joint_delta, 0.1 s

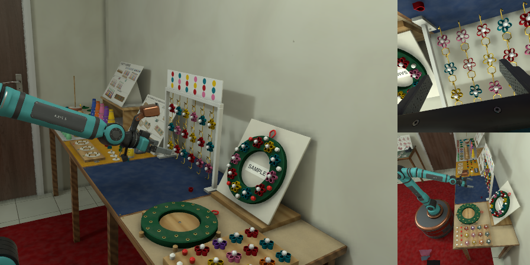R joints 1 -16 129 -16 -3 16, 674 -11 182, 94 -1 -34, 1 100 2, 110. Base. Camera 91 -1139 601, 54 80 -26, 84 -54 6

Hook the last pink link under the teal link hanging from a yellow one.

R496497501554502447500 B500500500
